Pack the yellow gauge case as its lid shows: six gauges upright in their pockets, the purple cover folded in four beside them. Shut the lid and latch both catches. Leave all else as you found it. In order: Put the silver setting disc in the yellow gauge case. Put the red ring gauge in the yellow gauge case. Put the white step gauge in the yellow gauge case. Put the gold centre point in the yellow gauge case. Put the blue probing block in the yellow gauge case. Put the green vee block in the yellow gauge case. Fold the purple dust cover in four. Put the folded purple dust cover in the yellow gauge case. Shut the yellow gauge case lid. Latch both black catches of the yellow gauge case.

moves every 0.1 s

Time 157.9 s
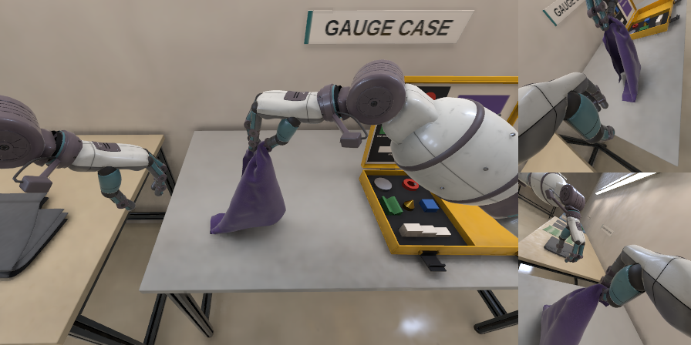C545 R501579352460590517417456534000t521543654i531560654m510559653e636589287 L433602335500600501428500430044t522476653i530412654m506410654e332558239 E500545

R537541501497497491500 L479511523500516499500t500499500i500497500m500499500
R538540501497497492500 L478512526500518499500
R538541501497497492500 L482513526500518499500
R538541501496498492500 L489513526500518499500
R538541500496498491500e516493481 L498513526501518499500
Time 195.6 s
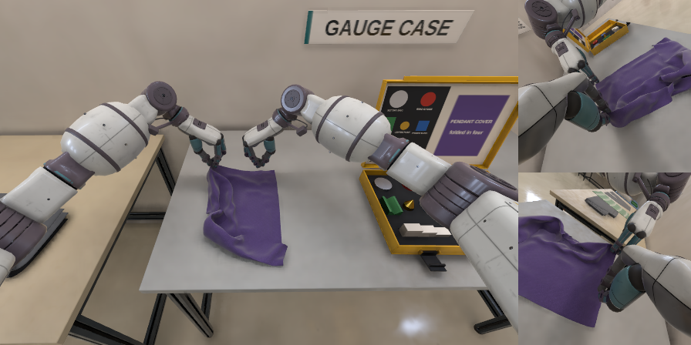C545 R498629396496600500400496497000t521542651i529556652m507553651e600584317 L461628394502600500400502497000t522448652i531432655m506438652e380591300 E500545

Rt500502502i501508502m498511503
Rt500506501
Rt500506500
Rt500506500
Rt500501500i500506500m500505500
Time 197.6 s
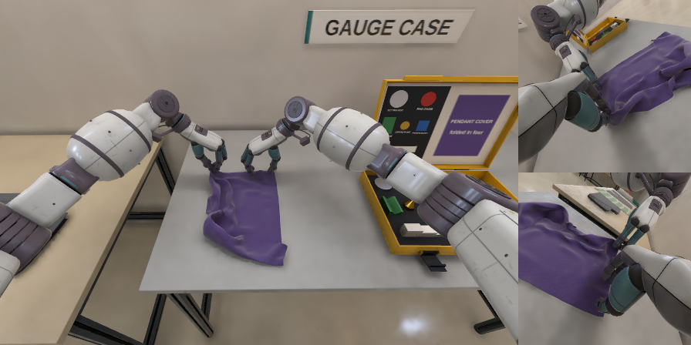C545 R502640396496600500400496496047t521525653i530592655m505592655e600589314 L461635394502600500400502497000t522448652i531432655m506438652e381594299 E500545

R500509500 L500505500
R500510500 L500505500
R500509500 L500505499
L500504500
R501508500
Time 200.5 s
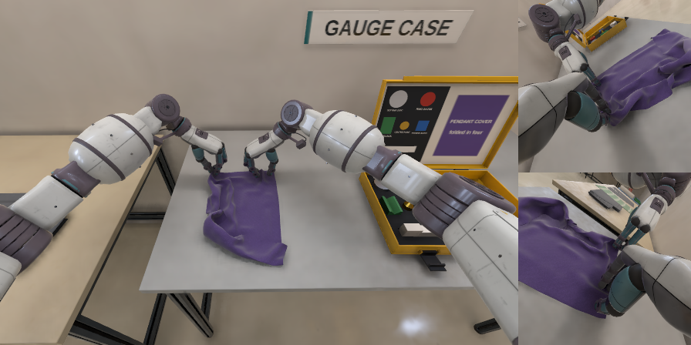C545 R500642397498600500400498497025t521521654i530565655m505568654e598590315 L461638394502600500400502497000t522448652i531432655m506438652e382596299 E500545

R498507500i500495499m500495500
Rm500494500
R498507500t501508500i500499500m501500500
R498507499t502522497i499492497m501496498
R498508499t503536491i498483492m501492495
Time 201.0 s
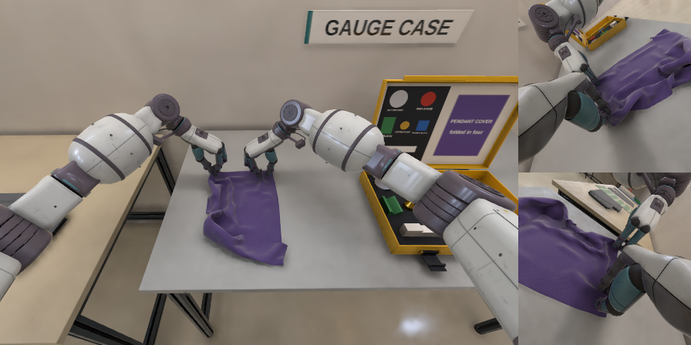C545 R499642397497600500400497496012t521528653i530558653m506563654e598589316 L461638394502600500400502497000t522448652i531432655m506438652e382595299 E500545

R498507499t504542487i498478489m501487494
Rt504533488i498482490
R499506500t505532488
Rt506532488m500492496
hold
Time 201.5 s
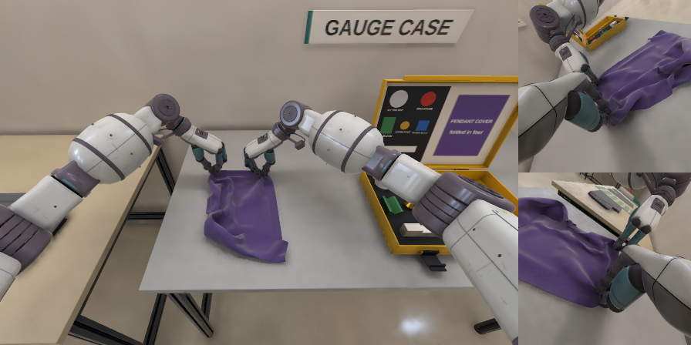C545 R499643396497600500400497496000t519540651i530555652m506557652e598590315 L461638394502600500400502497000t522448652i531432655m506438652e382595299 E500545

Rt506532488
R500506500500500501500
hold
Rt506532487
R500499501 L500497501
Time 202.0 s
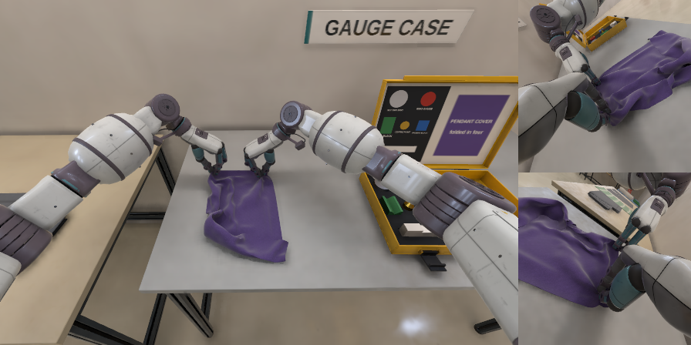C545 R499643396496600500400496496000t519541651i530555652m505556652e598590315 L461638394502600500400502497000t522448652i531432655m506438652e382595299 E500545

R500490501 L500491501
R500479501 L500485501
R500473500 L500484500
R500472499 L500484499
R500475500 L500486499
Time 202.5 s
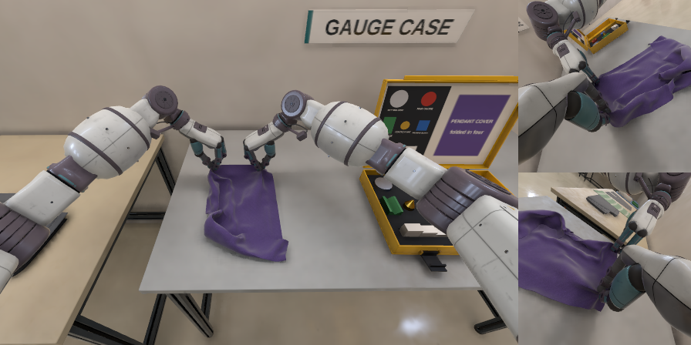C545 R499633396496600500400496496000t519542651i530554652m504557652e599587316 L461631394502600500400502496000t522448652i531432655m506438652e381593299 E500545

R500482501e502489503 L499490500
L500496501
R500499500
hold
hold
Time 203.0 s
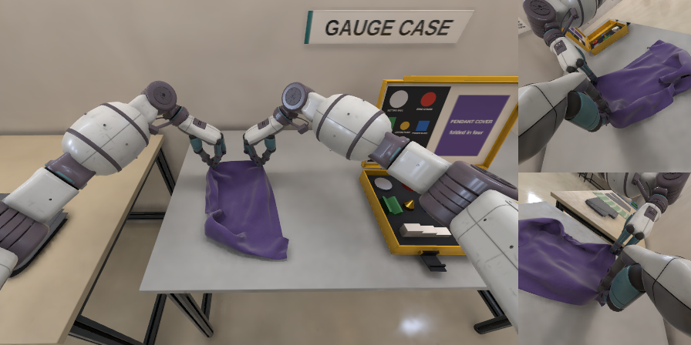C545 R499629396496600500400496496000t519542651i530554652m504557652e600584317 L461629394502600500400502497000t522448652i531432655m506438652e381592300 E500545

hold
hold
L499500499
hold
L500500499
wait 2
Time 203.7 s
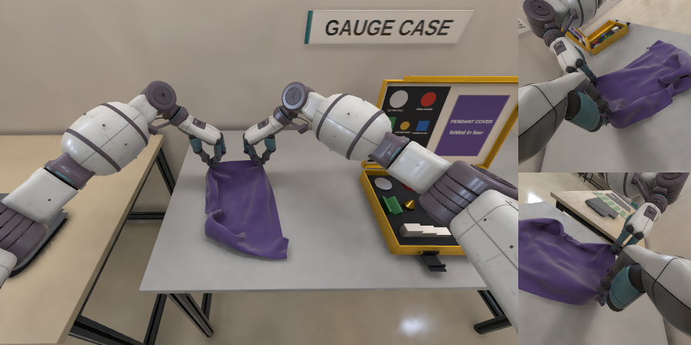C545 R499629396496600500400496496000t519542651i530554652m504557652e600584317 L461629393502600500400502497000t522448652i531432655m506438652e381592300 E500545

R500498498 L500498499
R501487493 L502488494
R503474488500501500500 L503474489e491490499
R506459482500502500500 L505459483e488485499
R508451477500503499500 L506451479e487483499
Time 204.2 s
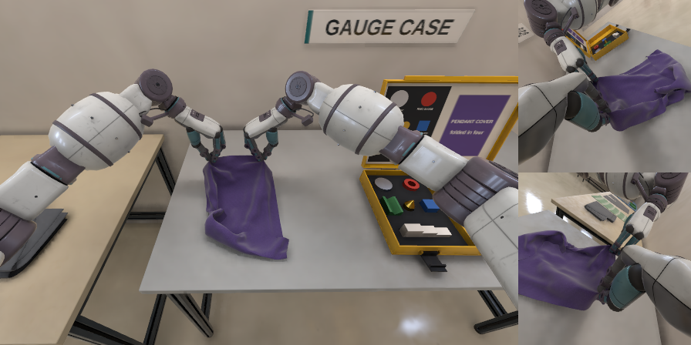C545 R500617390496600500400496498000t519542651i530554652m504557652e605581316 L462617388502600501400502496000t522448652i531432655m506438652e378589299 E500545

R508447474500503499500 L507447477
R507447474e522478496 L507448476
R507449473499502500500e520477496 L506449475
R506449471499502500500e519478495 L505450473
R506451468499502500500e517479495 L505450470
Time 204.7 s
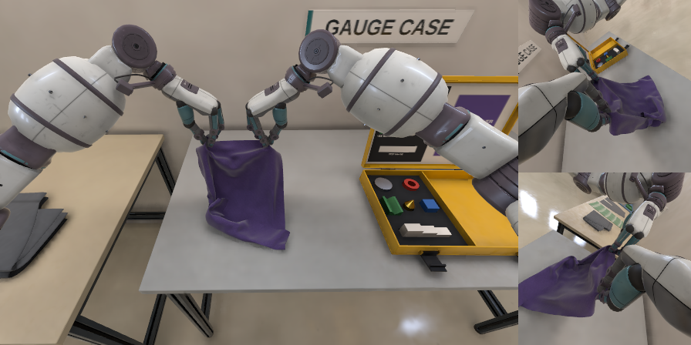C545 R504590376497600501400497502000t519542651i530554652m504557652e616570313 L465591376502600501400503496000t522448652i531432655m506438652e372580299 E500545

R506451466499502500500e516480495 L505452467499499500500
R505453464e515480495 L505454465
R504454463499501500500e514479495 L505455463
R504456462 L504456462
R504456461499501500500 L503457461499499499500
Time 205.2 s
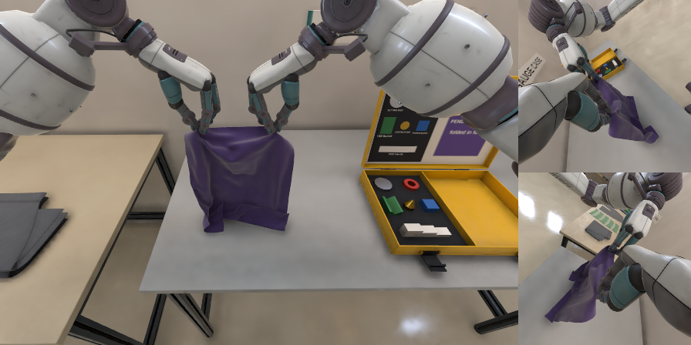C545 R506567357497600501400497504000t519542651i530554652m504557652e624560310 L468568357503600501400503495000t522448652i531432655m506438652e367572298 E500545

R504457460 L504458459
R504457459499501500500 L504457459499499500500
R504457460e509476496 L504457459
R504457460e509475496 L504457460
R504456460499501500500e506474497 L504458460499499500500
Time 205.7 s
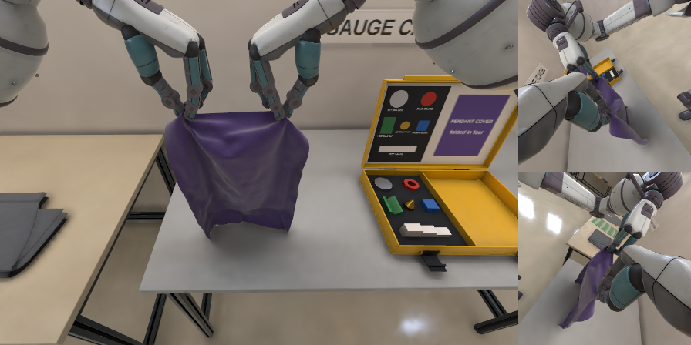C545 R508546337497600501400497506000t519542651i530554652m504557652e629549308 L470546337503600501400503494000t522448652i531432655m506438652e363562297 E500545

R504457461e505475497 L504459461
R503464467t506531488 L503465467
R502474475 L502474475
R501486488 L501486487
R500495497
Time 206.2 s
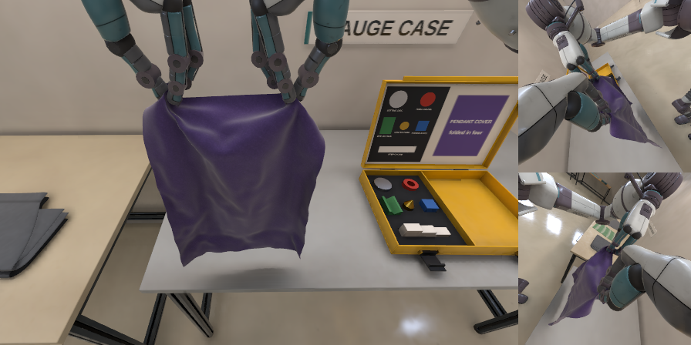C545 R510533324497600501400497506000t519542651i530554652m504557652e631540307 L471533324503600501400503493000t522448652i531432655m506438652e363553299 E500545

hold
hold
L500499500500500500500
R500499499
hold
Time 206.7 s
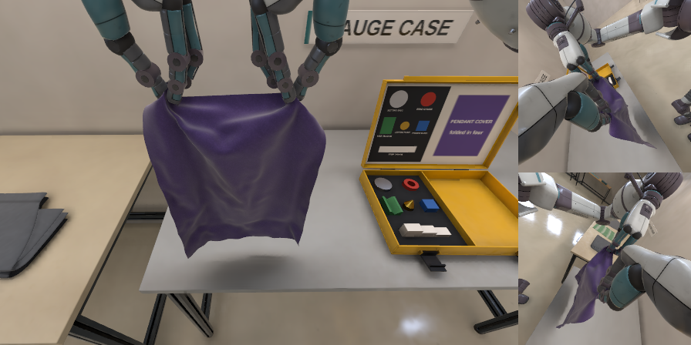C545 R510532324497600500400497506000t519543652i530554652m504557652e631540307 L471533324503600500400503493000t522448652i531432655m506438652e363553299 E500545

R500499499 L500499500
hold
hold
hold
hold
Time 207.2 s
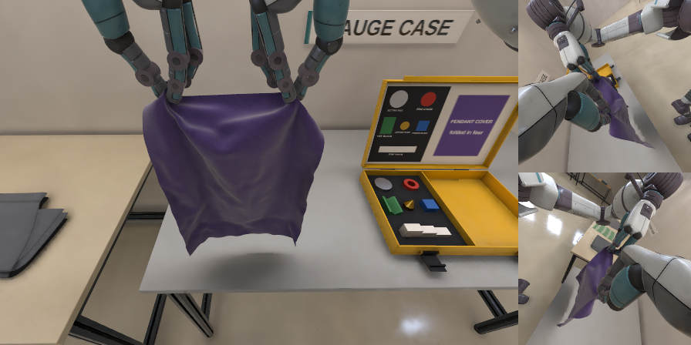C545 R510532324497600500400497506000t519543652i530554652m504557652e631540307 L471532324503600500400503493000t522448652i531432655m506438652e363553299 E500545

hold
hold
hold
hold
hold
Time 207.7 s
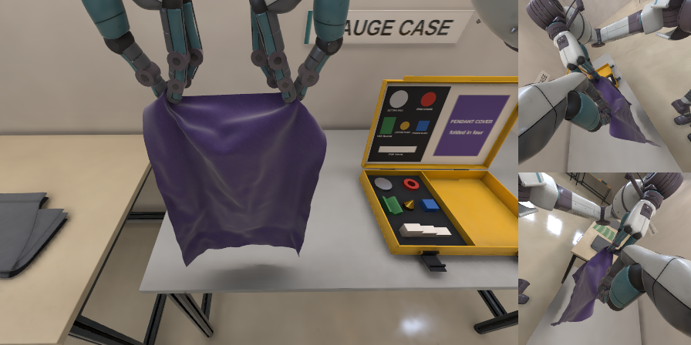C545 R510532324497600500400497506000t519543652i530554652m504557652e631540307 L471532324503600500400503493000t522448652i531432655m506438652e363553299 E500545

hold
hold
hold
hold
hold
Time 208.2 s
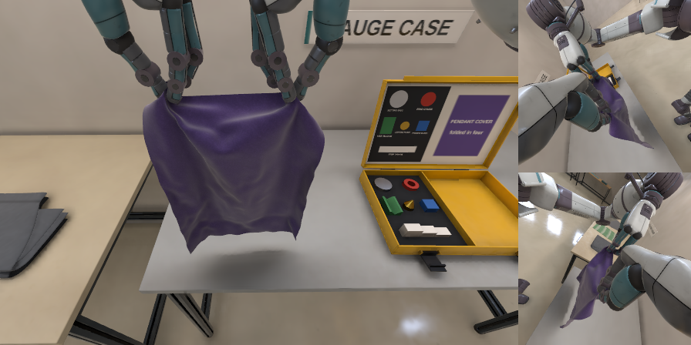C545 R510532324497600500400497506000t519543652i530554652m504557652e631540307 L471532324503600500400503493000t522448652i531432655m506438652e363553299 E500545

hold
hold
hold
hold
hold
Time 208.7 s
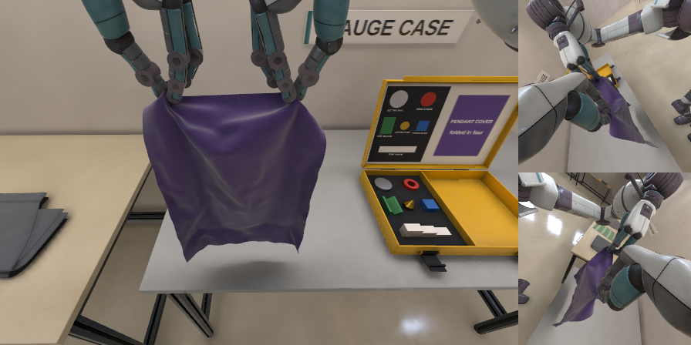C545 R510532324497600500400497506000t519543652i530554652m504557652e631540307 L471532324503600500400503493000t522448652i531432655m506438652e363553299 E500545

hold
hold
hold
hold
hold
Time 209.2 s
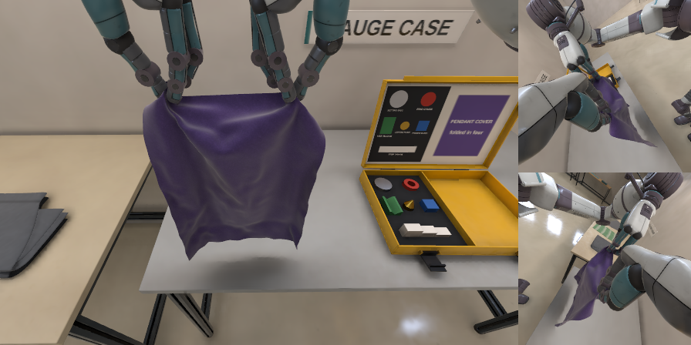C545 R510532324497600500400497506000t519543652i530554652m504557652e631540307 L471532324503600500400503493000t522448652i531432655m506438652e363553299 E500545

hold
hold
hold
hold
hold
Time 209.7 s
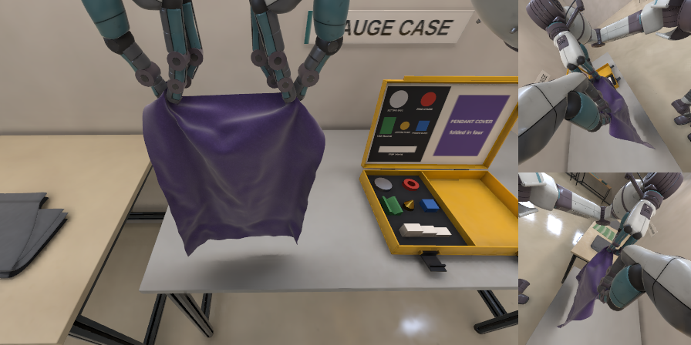C545 R510532324497600500400497506000t519543652i530554652m504557652e631540307 L471532324503600500400503493000t522448652i531432655m506438652e363553299 E500545

hold
hold
hold
hold
hold
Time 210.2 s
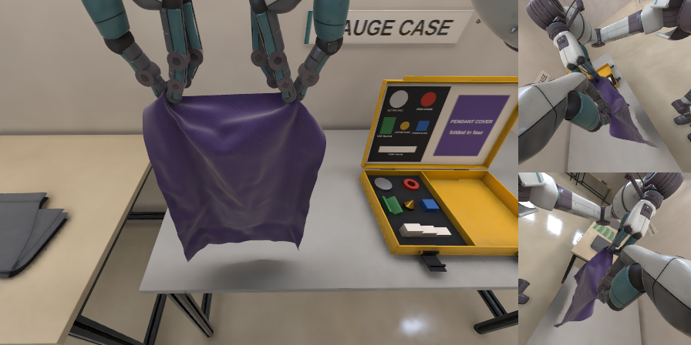C545 R510532324497600500400497506000t519543652i530554652m504557652e631540307 L471532324503600500400503493000t522448652i531432655m506438652e363553299 E500545

hold
hold
hold
hold
R500512502 L500512501
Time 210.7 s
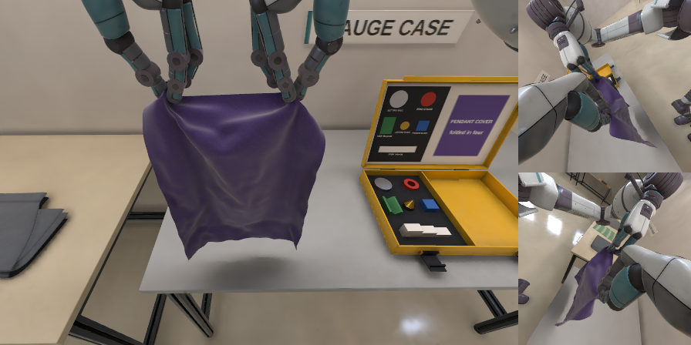C545 R510532324497600500400497506000t519543652i530554652m504557652e631540307 L471533324503600500400503493000t522448652i531432655m506438652e363553299 E500545

R500525504500499500500 L500525504500501500500
R500536510 L500536510500502500500e494519490
R500537517500499500500 L500537518
R501536526500498500500 L500535526500502500500
R501534532e498518500 L500533532
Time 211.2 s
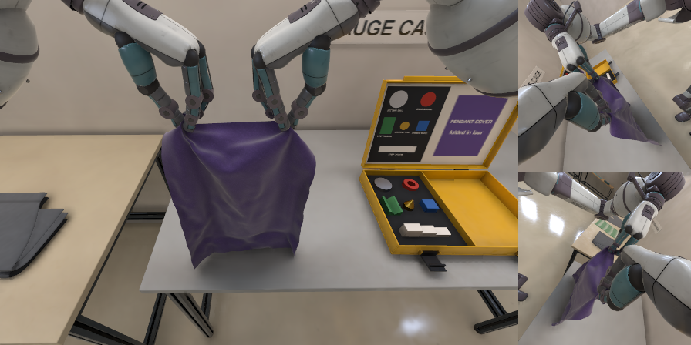C545 R510550332497600500400497504000t519543651i530554652m504557652e632550306 L471550332503600500400503496000t522448652i531432655m506438652e362562296 E500545

R501532537e497515501 L500532536
R500533538e495516502 L500532538
R500533538e493517503 L500532539
R500534538e492517504 L500533539
R500534539e490516505 L500533539
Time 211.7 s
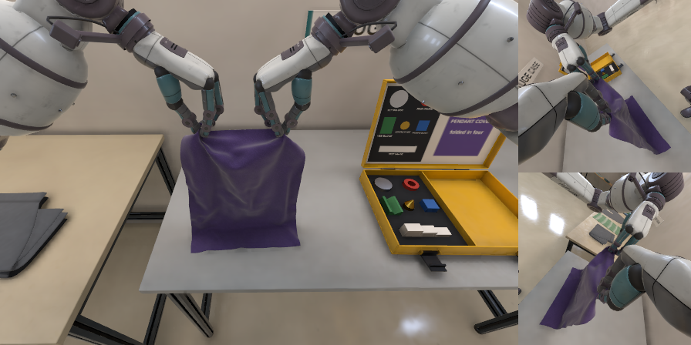C545 R510566351497600500400497503000t519543652i530554652m504557652e629558307 L471566351503600500400503496000t522448652i531432655m506438652e366570297 E500545

R500534538e490515505 L500533539
R500535537e489514505 L500534538501500500500
R500537535e489516505 L500537535
R500538534501500500500e489516504 L499538534
R500540533e488516504 L500538533501500499500
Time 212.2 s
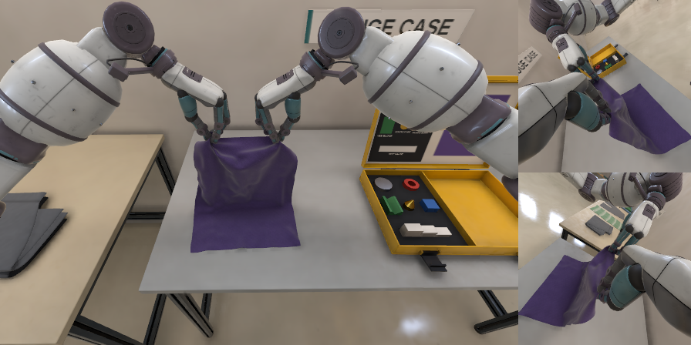C545 R510585370497600499400497503000t519543652i530554652m504557652e624566309 L471585369503600500400503496000t522448652i531432655m506438652e372578300 E500545

R500540532e487515505 L500539534
R500540532 L500539533
R500540532 L500539533
R500539533 L500539533
R500539532 L500539533
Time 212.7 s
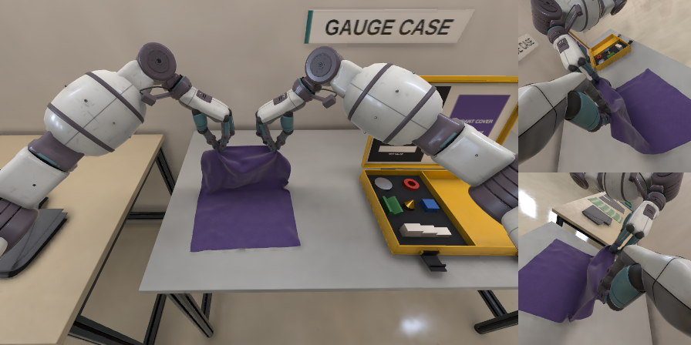C545 R509605386497600500400497503000t519543652i530554652m504557652e616574312 L471605386503600499400503496000t522448652i531432655m506438652e379585303 E500545

R500539532 L500539534e518507509
R500539532 L500538534e519506510
R500539533 L500538533e521506511
R499538531 L500537532e522507511
R499534530 L500533531501500500500
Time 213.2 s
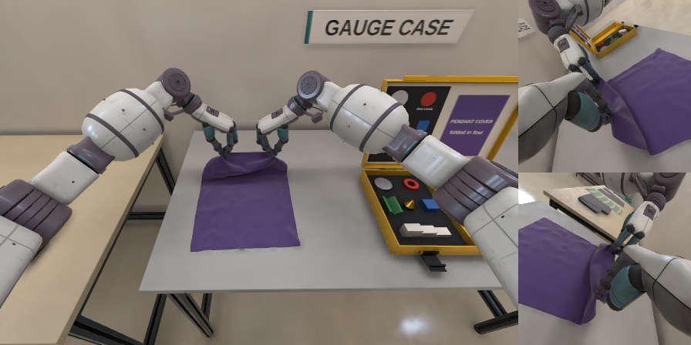C545 R509624403497600500400497504000t519543652i530554652m504557652e605581316 L471625402503600499400503496000t522448652i531432655m506438652e390589308 E500545

R500531528 L500530529
R500527526 L500526527
R500522523 L500522524
R499519519e481500508 L501518520
R500511512501500499500 L501511512
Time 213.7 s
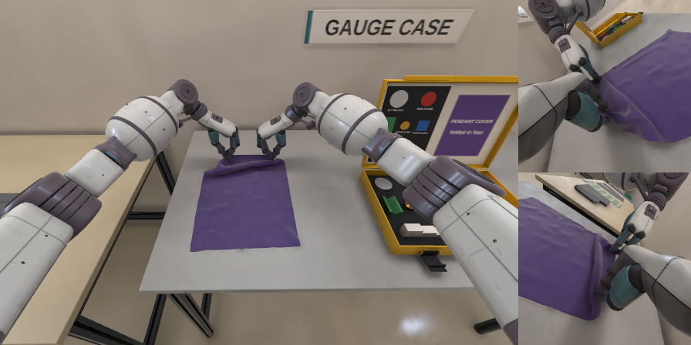C545 R509637414497600500400497504000t519543651i530554652m504557652e592584320 L471637414503600499400503496000t522448652i531432655m506438652e402590314 E500545

hold
L500499500
hold
R500500500
hold
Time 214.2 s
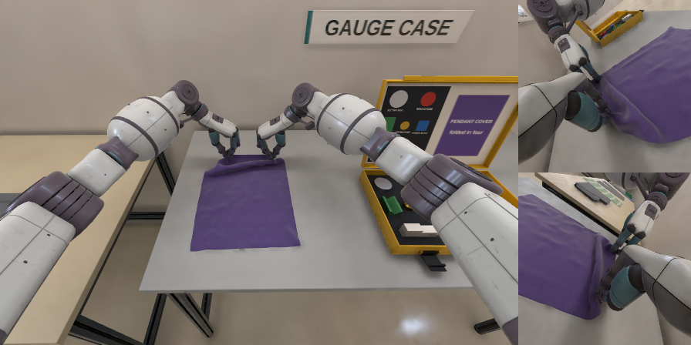C545 R509637415497600500400497504000t519543651i530554652m504557652e591583321 L471637415503600500400503496000t522448652i531432655m506438652e403590315 E500545

L500500501
R500501502 L500501502
hold
hold
hold
hold
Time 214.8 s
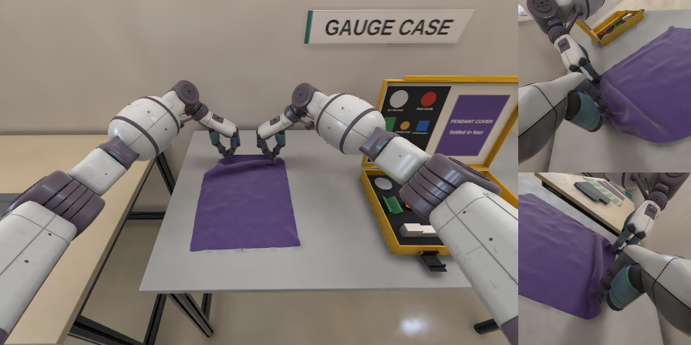C545 R509637415497600500400497504000t519543651i530554652m504557652e591583321 L471638415503600500400503496000t522448652i531432655m506438652e403589315 E500545

R500502507500499501500 L500503507
R500504513500498501500 L500505514500501499500
R499506516 L500507518
R500507515500498500500 L499508517500501499500
R500507513 L500510512
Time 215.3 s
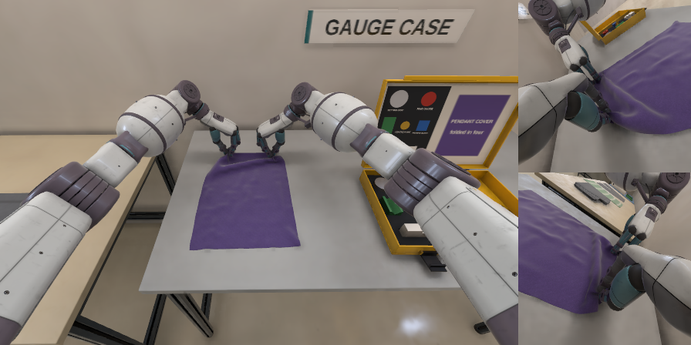C545 R509640421496600500400496500000t519543651i530554652m504557652e583582323 L471641422505600500400505498000t522448652i531432655m506438652e410587318 E500545

R500507511 L500510507
R500508509500499500500 L500510505
R500508506 L500509505
L500507503
R500503501 L500503501
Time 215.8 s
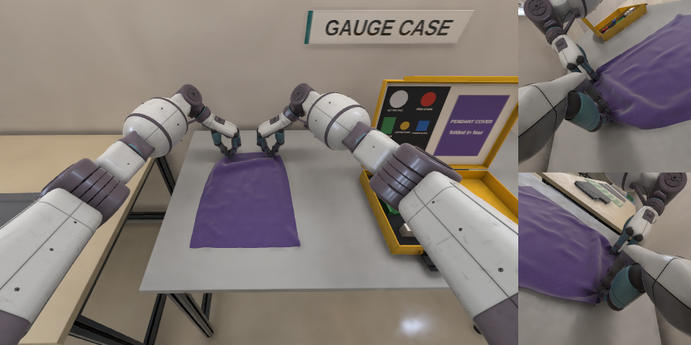C545 R509642425496600500400496500000t519543651i530554652m504557652e576581326 L471645424504600500400504498000t522448652i531432655m506438652e415587321 E500545

hold
hold
hold
R505503501t506526490i499487493m502495497 L496502501t504472487i498522490m501504497
R509503501t504508497i500508501m501510501 L491502501t501494496i499503497m500490501
R512503501t503487501i500526504m499529503 L488502500t500521501i499483500m500477502
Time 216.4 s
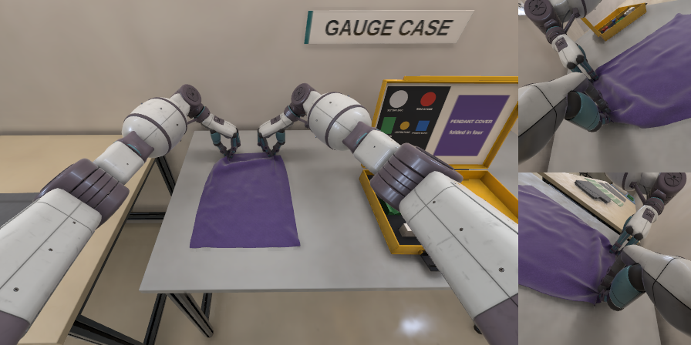C545 R511643425496600500400496499000t518544651i529557652m505560653e576581326 L469645424504600500400504498000t521448652i530431655m506436652e414587321 E500545

R511503500t503478502i501533503m501533502 L488502500t500530501i499481499m500471502
R511502500t502473503i500529501m502528501 L489500500t500533502i499473500m500477501
R511503499t501478501i500527497m502517499 L490501500t500525500i500484499
R508504500t501484501i500511499m501505500 L493502500t500516499i500493500m500496500
R503502500t501489500i500502500m499500500 L497500501t500510499
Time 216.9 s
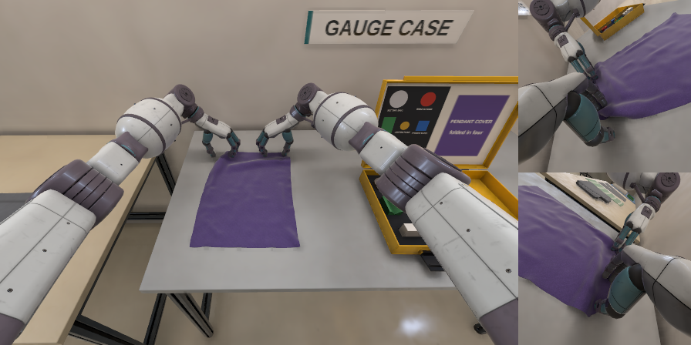C545 R516642425496600500400496500059t522519653i530599653m506597654e579581325 L464645424504600500400504498057t522483652i530404654m506405654e412587320 E500545

R501493500i500496501m499498500 L499490501i500502501e495494501
R501481500t500509500i500499501m499500500 L500478501t500500501e492490502
R500468501t500524498i500495499m500497499e510486501 L500467500t500493501
R500464499t501535494i500487498m501493498e510484503 L501465498t500491501
R500467500t499497500i500499500m500499500e508484502 L500467499
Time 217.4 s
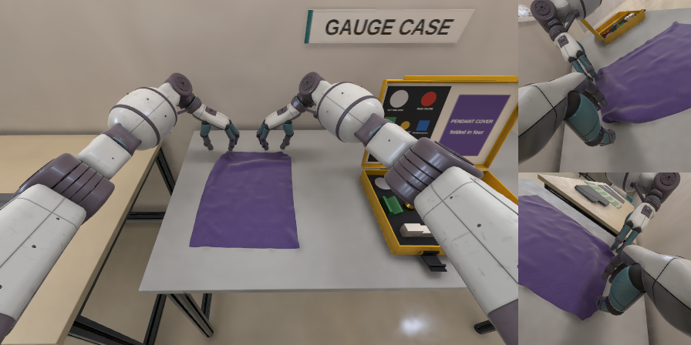C545 R516632425496600500400496500036t522535651i530590653m506592653e583576326 L464634424504600500400504498056t521482653i530406655m506405654e408582320 E500545

R500474500500500500500t499486502m500502501 L500473501t500496500
R500484501 L500485501
Rt500494501
hold
hold
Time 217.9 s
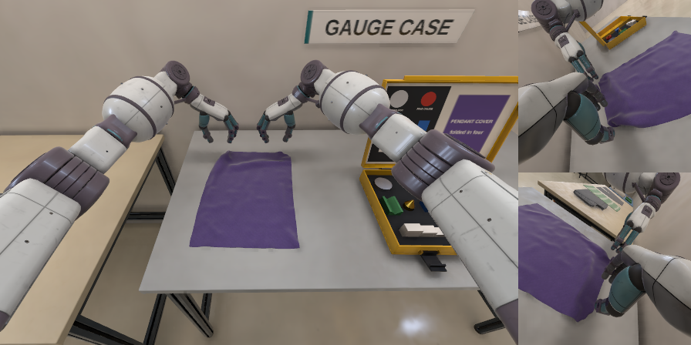C545 R516624425496600500400496500052t521522653i530594654m506594654e585573326 L464626424504600500400504498052t522479653i530406655m506405654e407580321 E500545

hold
hold
hold
R500500499 L500500499
hold
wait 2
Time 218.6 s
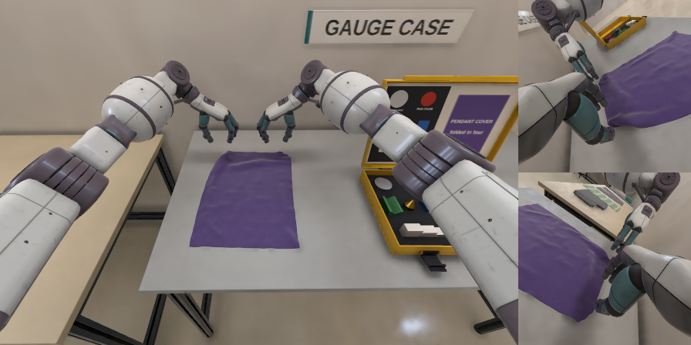C545 R516624425496600500400496500052t521522653i530594654m506594654e585573326 L464626424504600500400504498052t522479653i530406655m506405654e407580321 E500545

R501501495500505500500t500502500 L499501495500496500500t500498500i500502499m500503500
R501501490500509500500t501507500i500496500m500498500 L498501490500491500500t500497500i500504499m500501500
R503502484500514500500t500502500i500499500m500499500 L497502485500487501500t501486498i500510498m500504499
R502500482500517500500t500504500i500497500m500498500 L498500483500484500500t500499500i500500501m500501500
R503502479500519500500t500498500i501500500 L497501481500483500500t500493500i500503500m500504500
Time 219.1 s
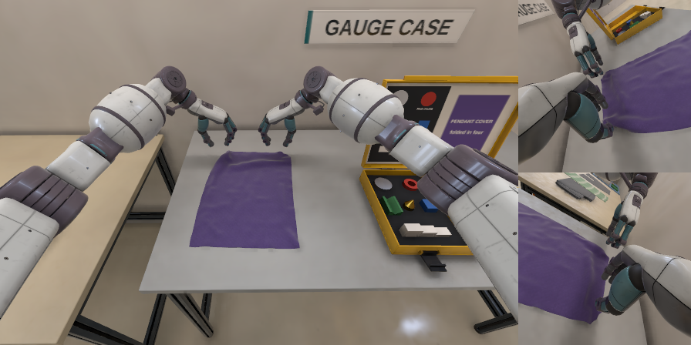C545 R517625419497600500402497521045t522526653i530591654m506592654e597578320 L463627418503600501403503478041t522471652i529411654m506408654e397585314 E500545

R502502479500519500500i501500500 L497501480500482500500t499506501i500495501m500500501
R502502480500518501500i500501500 L497501481500482500500
R502501480500518501500t500499500e532502482 L497502481500482499500e471507477
R502502480500519500500e529499483 L497502481500483499500m500499500
R502502480500519500500e527499483 L498501480500483500500
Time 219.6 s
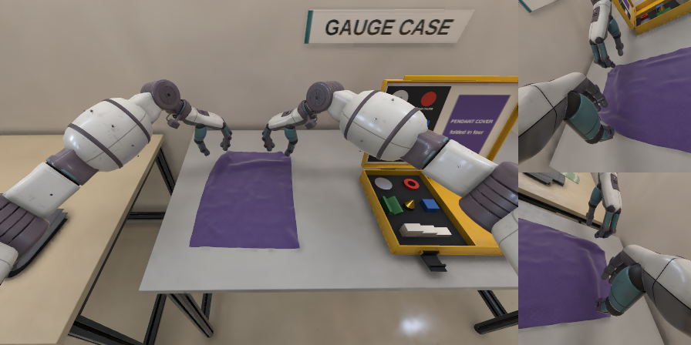C545 R518626408498600502414497552047t522524653i530592654m506592654e614580311 L462627408503600502414504449047t521476653i530408655m506408655e381590302 E500545

R502502480500518500500 L498502480500483500500
R503502480500518500500 L498502481500482500500
R502501480501519500500 L497502481500482500500
R502502480500519500500 L498501481500482500500
R502502479500519500500 L497501481500482500500
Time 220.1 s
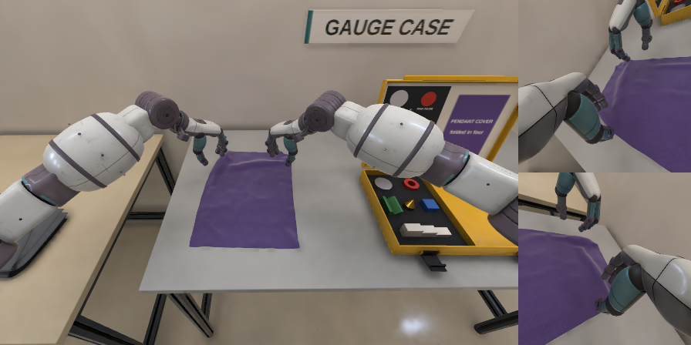C545 R519627398498600502436497577047t522524653i530592654m506592654e624581304 L461627398502600503434504425047t521476653i529408655m506408655e372593292 E500545

R502502480500518500500 L498501481500482500500
R502502480500518500500 L498502481500483500500
R502502481500519500500e505504493 L498501481500483500500
R501502480500519499500 L497501481499482501500
R502501481500519499500 L497501481499482501500
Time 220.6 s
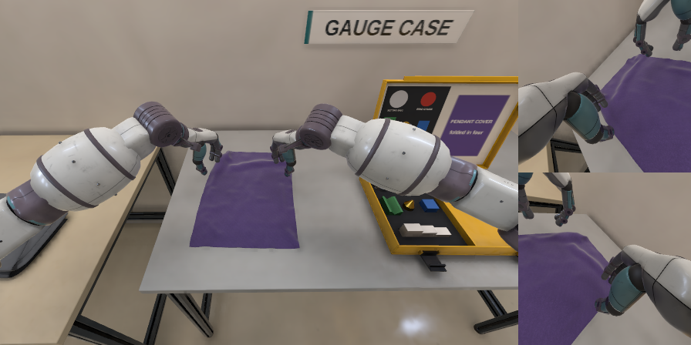C545 R520628388499600503464497593047t522524653i530592654m506592654e628584299 L459628389502600503461504408047t521476653i529408655m506408655e367595284 E500545

R502503480500518499500 L498503481500482501500
R502502480500518499500 L498502481500482501500
R502501480500518499500 L498501482500483501500
R502501481500518499500 L497501483500484501500
R501501485500515499500e495505502 L498501485500486501500
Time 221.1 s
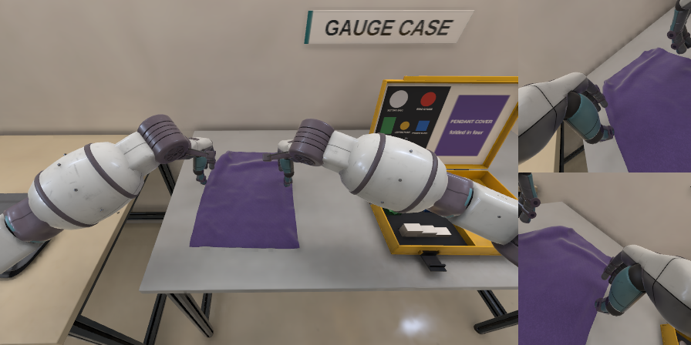C545 R521628378499600504495496600047t522524653i530592654m506592654e627589297 L458629380501600504490504401047t521476653i529408655m506408655e366599280 E500545

R500501488499511499500 L499501488499489500500
R500501494499506499500 L500500494499494500500
R500501498
hold
hold
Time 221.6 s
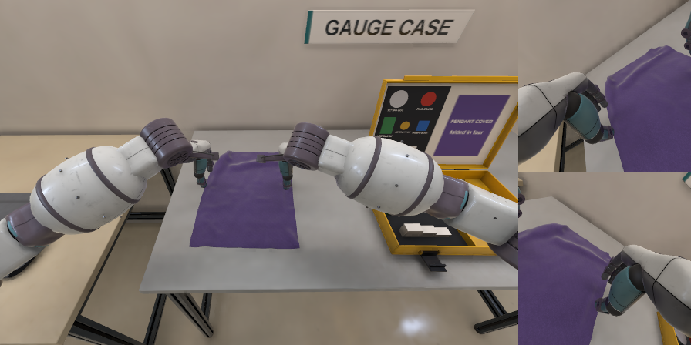C545 R522629376500600503503497600047t522524653i530592654m506592654e625590298 L458629377500600503497503400047t521476653i529408655m506408655e367601280 E500545

hold
R502511501500501500500 L502511503500501501500
R503521502 L505523506501503500500e503505499
R504528503 L507531508501503500500
R503524504501500500500 L506529508501503500500
R503520502 L504525505
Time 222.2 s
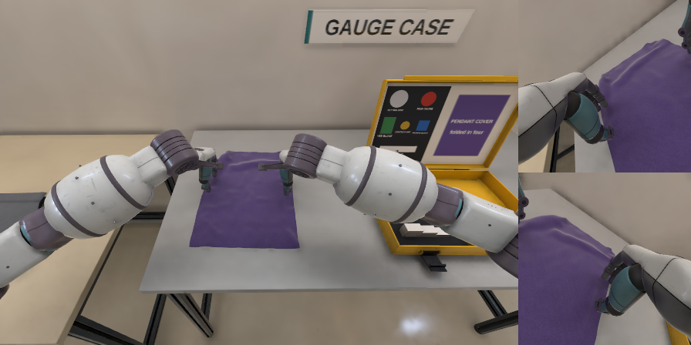C545 R523637377500600503504497600047t522524653i530592654m506592654e625593295 L460639380500600504493504400047t521476653i529408655m506408655e369604279 E500545

R501516500501500500500 L501519502
R500513500e501503497 L500514500
R500513500 L500513499
R500508500 L500509500
L500510500
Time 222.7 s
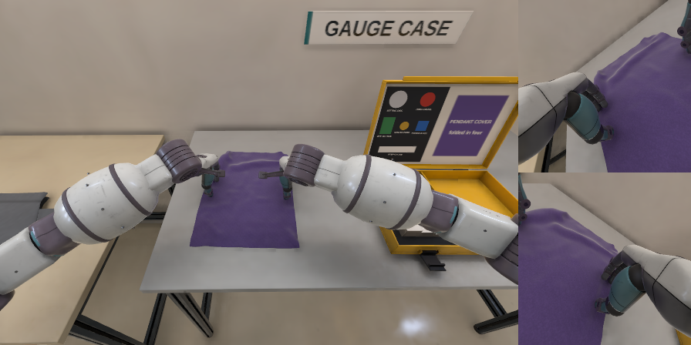C545 R523643378500600504504496600047t522525653i530592654m506592654e625596295 L461645381500600504493504400046t521475653i529408655m506408655e370607279 E500545

Lt501501501
L500509501501500500500
Lt501502501
Rt500502500i500497500m500497500 Lt501498501i500504500m500504500
Rt500504500i500495500m500495500 Lt501496501i500505500m500505500
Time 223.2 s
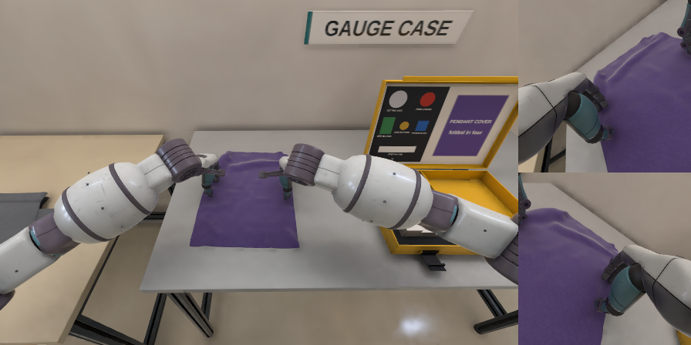C545 R523643378500600504504496600044t521526653i530590654m506590654e625595295 L461644381500600503493503400044t520474653i529410655m506410655e370606279 E500545

Li500505500m500505500
R501507502i500496500m500495500 Lt501495500i500505500m500505500
Rt500504500i500496500m500495500 Lt501494500i500505500m500505500
Ri500496500m500495500 Li500505500m500505500
Ri500496500m500495500 Lt501494500i500505500m500505500
